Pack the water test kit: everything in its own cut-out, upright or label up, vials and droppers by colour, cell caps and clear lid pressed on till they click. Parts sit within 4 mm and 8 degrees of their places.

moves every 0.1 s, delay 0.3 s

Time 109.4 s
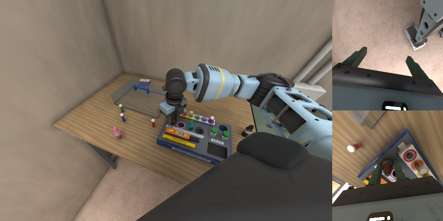C546 R507608335500600501578499563033e584558326 L449736168486594531596521481110e466610134

R459479490500498500500
R448492488500497500509e447493506
R444497487499496499500e444494503
R444499487500496500500e444496499
R445501487500496500500e446498495
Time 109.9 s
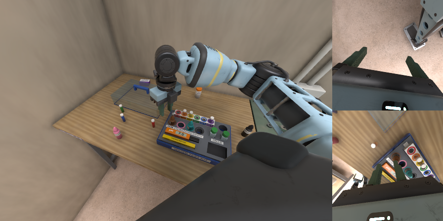C546 R496590332500600501577499564033e572550329 L449736169486594531596521481110e466610134

R445501488500496501500
R445503488500496501500
R446506488500497501500
R449511488500498500500
R461517491500498500500
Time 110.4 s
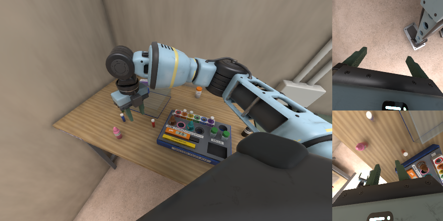C546 R466590325501600500572499569042e542548328 L449736169486594531596521481110e466610134

R480522496
R495520500
R500510501
hold
hold
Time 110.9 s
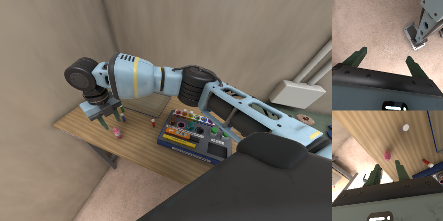C546 R444597320501600500569499572042e521551320 L449736169486594531596521481110e466610134

R500509502501500500500e502500501
R499519503
R499525502
R500525500500500500496
R500521500
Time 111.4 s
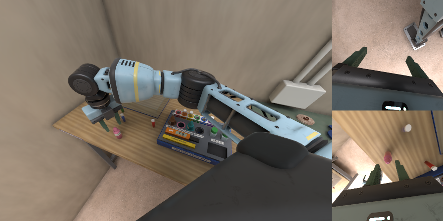C546 R444600320501600501569499572042e521552320 L449736169486594531596521481110e466610134

R500515500
R500508500
hold
hold
R500500500500500500485
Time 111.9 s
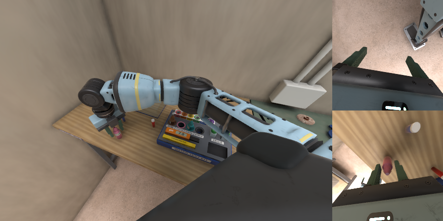C546 R444611321501600501569499572038e520557319 L449736168486594531596521481110e466609134

hold
hold
hold
hold
hold
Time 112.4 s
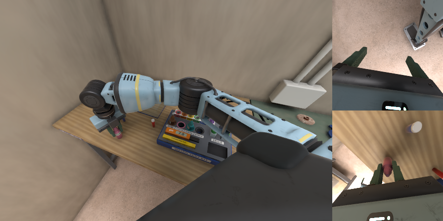C546 R444612321501600501569499572026e521558319 L449736168486594531596521481110e466609134

R500485500
R501470500
R510459502
R521459503500501500500
R534464504500502500500e531482515
R543473505500502500500e541485517
R548479507500502500500
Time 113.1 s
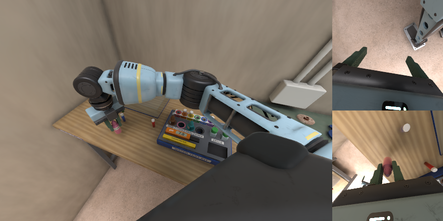C546 R447599321501600501569499572026e522553320 L449736168486594531596521481110e466609134

R551484507499503499500
R551485506499503499500
R551488507500503499500e550495507
R552489507500503500500e551485503
R553490507500503500500e554487500
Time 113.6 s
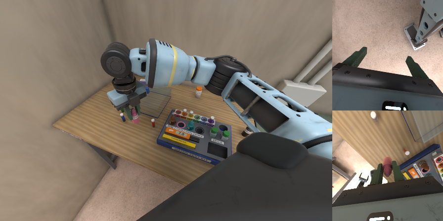C546 R470586324501600501573499569026e543547328 L449736168486594531596521481110e466609134

R552492507499502500500e552494496
R552498506499502499500e550501494 Le500500499
R550504507500503500500e551503490
R548516506
R535526505500502500500
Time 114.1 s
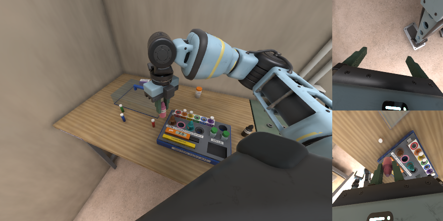C546 R498582328500600501576499565026e571544330 L448737169486594531596521481110e466611135

R521538504
R509536502
R502527501
R500514500
hold
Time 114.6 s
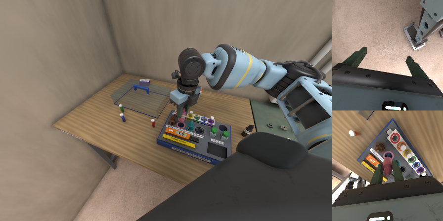C546 R517594331500600501578499562026e593548324 L449736168486594531596521481110e466610134

R500500500
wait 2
R500502500
R500505500
R500509500
R500511500
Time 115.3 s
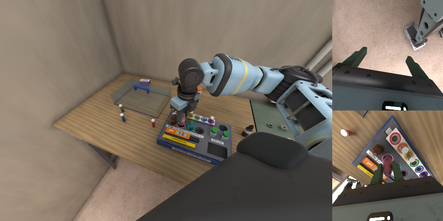C546 R517600331500600501578499562026e594551323 L449736168486594531596521481110e466610134

R500516500
R500520500e499503500
R500516500e499502500
R500508501500500500500
R500504500
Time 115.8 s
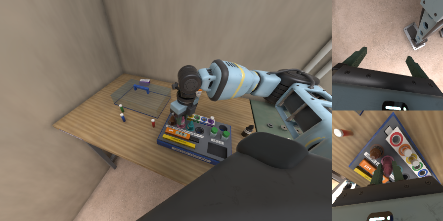C546 R517606331501600501578499563026e594554323 L449736169486594531596521481110e466610134

hold
hold
R500501500500500500507
hold
hold
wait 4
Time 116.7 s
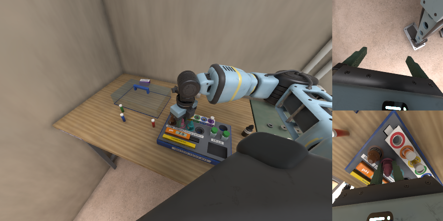C546 R517609331501600501578499563026e594554323 L449736169486594531596521481110e466610134

hold
R500491500
R500476500
R501462502500501500500
R503455506500504500500
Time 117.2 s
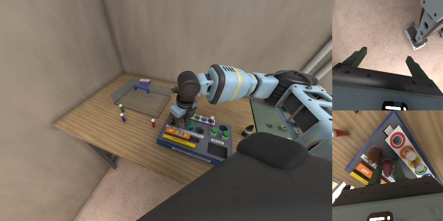C546 R517609331501600501578499563033e594554323 L449736168486594531596521481110e466610134

R509457517500509500500
R515466531500516500500
R520477540500522500519
R523486545500527500500e506492497
R525492547500530500500e506494497
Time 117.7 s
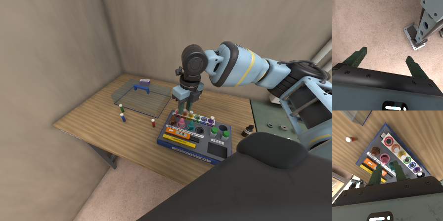C546 R520589336500600501584499555033e595548323 L449736169486594531596521481110e466610134

R525496548500532500500e502496499
R524499548500533500500
R524500548500533500500
R524501548500532500500
R524502548501532500500
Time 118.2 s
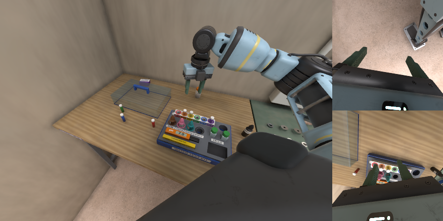C546 R533583360500600500600500504052e598544321 L449736168486594531596521481110e466610134

R524506547501530499500
R524511547501528499500
R520520542501523500500
R516530534501517500500
R511533523501510500500e485508505
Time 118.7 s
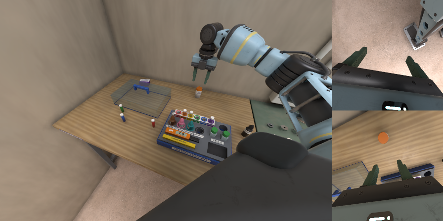C546 R546585385500600499586499448052e592544324 L449736168486594531596521481110e466610134

R505529510
R500521502
R499510500
hold
hold
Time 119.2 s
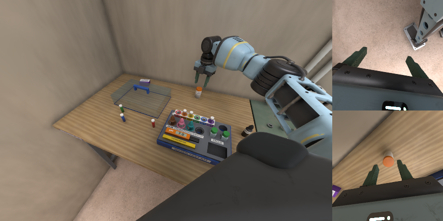C546 R552599397500600500572500431052e584548327 L449736168486594531596521481110e466610134

R500500500
R500502499500500499500
R500504498
R500506498
R501509499
R500514499
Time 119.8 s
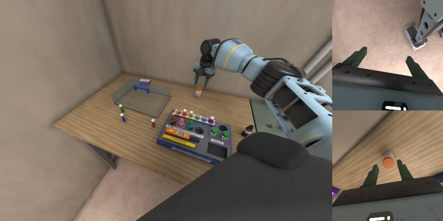C546 R552600398500600500572500431052e584549327 L449736169486594531596521481110e466610134

R500519500
R500519500500501499496
R500515500
R500509500500500500500
hold
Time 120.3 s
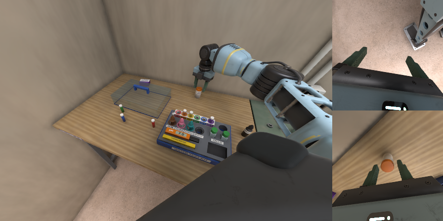C546 R552608397501600500572499431050e584553327 L449736169486594531596521481110e466610134

hold
R500500500500500500484
hold
R500500500
hold
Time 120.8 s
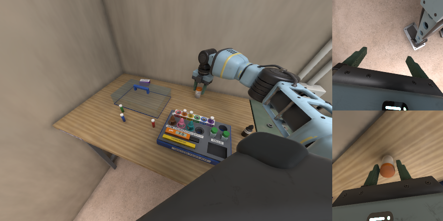C546 R552611397501600500572499430048e584554327 L449736169486594531596521481110e466610134

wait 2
R501486496500499500500
R503472489500498500500
R505468475500495500500
R507473462500491500500e541488484
R509479453499488500500
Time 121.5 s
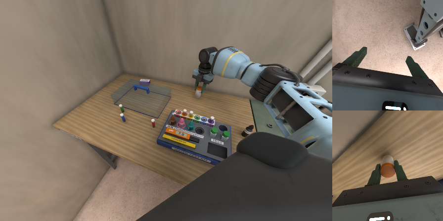C546 R553607396501600500572499431035e585553326 L449736168486594531596521481110e466610134

R510483448499486500500
R510488446499484500500
R510490445499483500500
R510492445499483500500
R510494445499483500500
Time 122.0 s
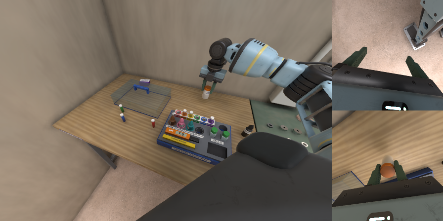C546 R557595374502600502585499447035e605548317 L449736169486594531596521481110e466610134

R510496445499484500500
R510497445498485501500
R510502447498487500500
R509508451499488500500
R506514464499492500500
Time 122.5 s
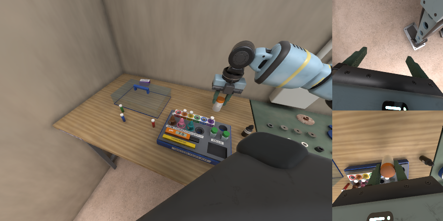C546 R562591345501600502597499474035e623547302 L449736169486594531596521481110e466610134

R504517480499496500500
R501512493
R500505498
R500501500
hold
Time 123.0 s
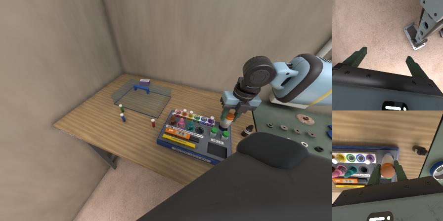C546 R566597326501600501599499489035e633545289 L449736169486594531596521481110e466610134

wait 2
R500503500
R501507500
R501510500500500501500
R500512500
R500516500
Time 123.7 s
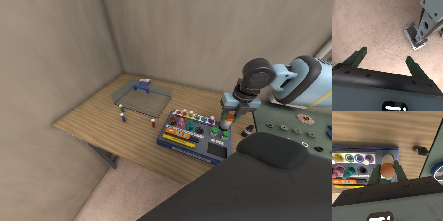C546 R566598326501600501599499489035e633545289 L449736169486594531596521481110e466610134

R500520500
R500516500
R500509500
R500504500
hold
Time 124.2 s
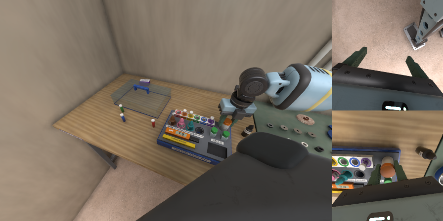C546 R566606326500600501599500489035e633546288 L449736169486594531596521481110e466610134

hold
R500501500500500500510
R500501500500500500507
hold
hold
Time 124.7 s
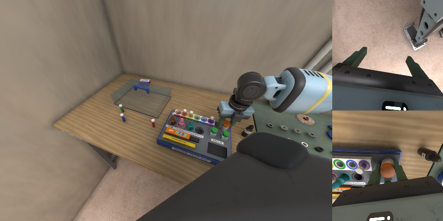C546 R566608326500600501599500489035e633546288 L449736169486594531596521481110e466610134

R500492500
R500479500
R503467499499501500500
R508458498498502500500e503499496
R518458497496503501500e506499490
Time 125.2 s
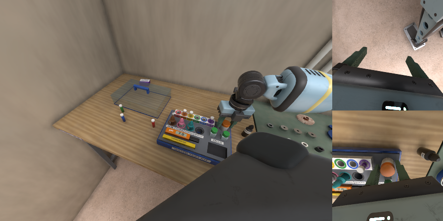C546 R566606326500600501599500489042e633546288 L449736168486594531596521481110e466610134

R530466496494504501500e510499481
R540480495492505501500e513499473
R546495494492506501500e513500469
R544509494493506501500
R535522495494504501500
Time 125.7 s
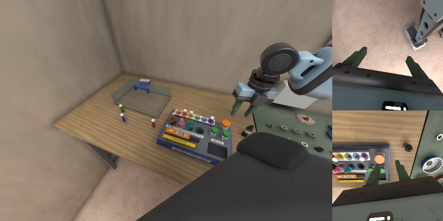C546 R576587325499600494599500484042e636545283 L449736169486594531596521481110e466610134

R523528497496502501500
R511526499498501500500
R503517500
R500507501
hold
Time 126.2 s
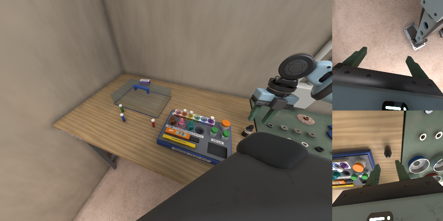C546 R594595322496598483597500476042e641544269 L449736168486594531596521481110e466610134

R500500500
hold
R500505500
R500514500
R501522501
R501527501
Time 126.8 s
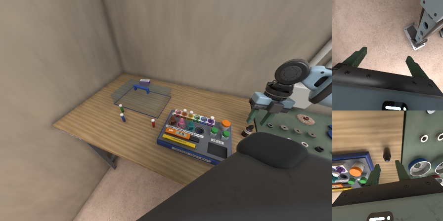C546 R594598322496599483597500476042e641544269 L449736168486594531596521481110e466610134

R500525501500501500496e500503502
R500519500
R500511500
R500505500
hold
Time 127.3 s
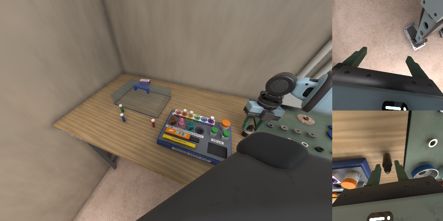C546 R594610322496598483597500476038e641544269 L449736168486594531596521481110e466610134

hold
R500500500500500500484
hold
hold
hold
hold
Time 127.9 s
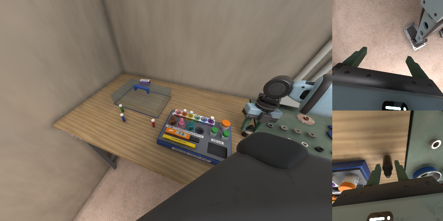C546 R594612323496598483597499476033e641544270 L449736168486594531596521481110e466610134

hold
R499483500
R498466500500499500500
R493454499500495500500
R485450499500491500500
R472453499500486500500
R462462499500481499500
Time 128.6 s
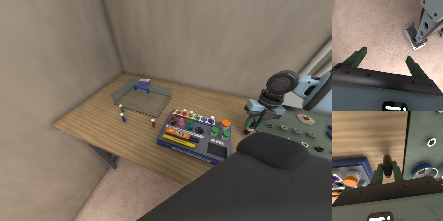C546 R594605323496599483597500476026e641544269 L449736168486594531596521481110e466610134

R453474499499476499500
R447485499499474500500
R445495499500473500500
R444501499500474500500
R445507499500475500500e461501547
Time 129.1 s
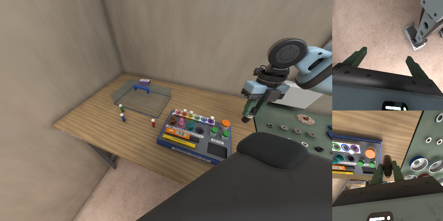C546 R578583322502599483600499505026e636544284 L449736169486594531596521481110e466610134

R447514500500477501500e460501540
R454524500500481501500e463504532
R464534500500485501500
R479534500500491501500
R493528500
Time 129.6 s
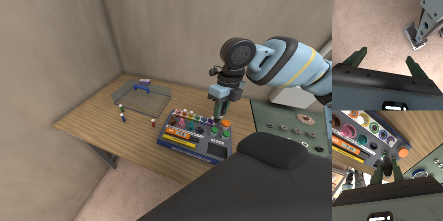C546 R548585322510598486586498550026e616546309 L449736168486594531596521481110e466610134

R500515500
hold
R500500501
hold
hold
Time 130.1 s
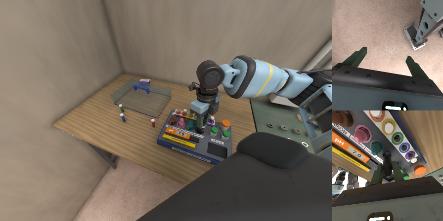C546 R538599322511598487578499562026e608550316 L449736168486594531596521481110e466610134

R500501500
R499503501
R499507501
R500512500
R500517500
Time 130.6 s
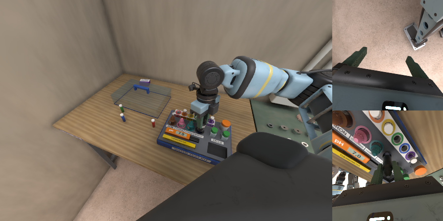C546 R538600322511599487578499562026e608550316 L449736168486594531596521481110e466610134

R500519500
R500516500
R500510500
hold
hold
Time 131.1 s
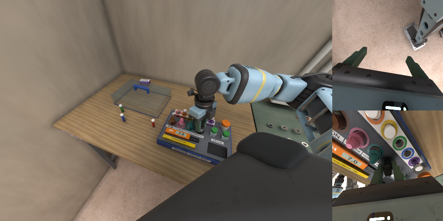C546 R538608322511598487578499562026e608554315 L449736168486594531596521481110e466610134

R500501500500499500510
R500501500500499500507
R500500500500500500500
hold
R500497500
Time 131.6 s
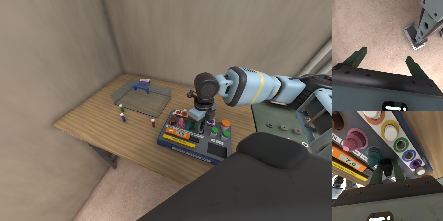C546 R538609323512599487578499563036e608554315 L449736169486594531596521481110e466610134

R500482499
R499465499
R499453500
R499450500e497480503
R500459500e495482503
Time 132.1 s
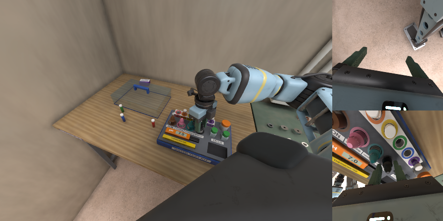C546 R538604322511599487578499563033e608553315 L449736168486594531596521481110e466610134

R501471500e497490502
R501486500
R500496500
hold
hold
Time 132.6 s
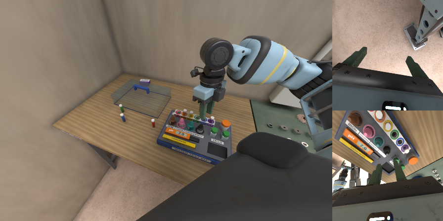C546 R538583322511599487578499563033e606545317 L449736169486594531596521481110e466610134

B503501500
B510503500
R499500501 B520507500
B531512500
B540516501
B548518501
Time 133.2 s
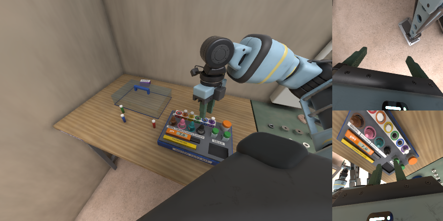C546 R537583322511599487578499563033e606545317 L448736169485594531596521481110e466610134

B554520501
B559522500
B562523500
B563524501
B562524501
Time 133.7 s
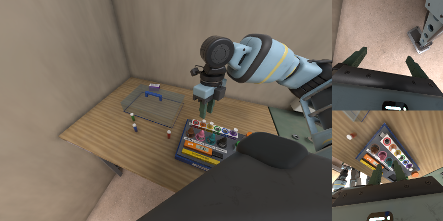C546 R538583322511599487578499563033e608545315 L448736169486594531596521481110e468610132

B560522501
B555520500
B549518500
B541516500
B532512501
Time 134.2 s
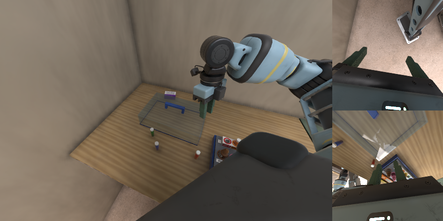C546 R538583322511598487578499562033e606545316 L449736168486594531596521481110e466610134

B522508501
B512504500
hold
hold
hold
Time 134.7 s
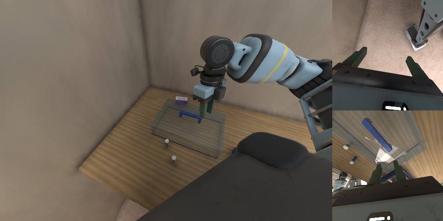C546 R538583322512598487578499562033e607545316 L449736168486594531596521481110e466610133

hold
hold
hold
hold
R497503512500509500500
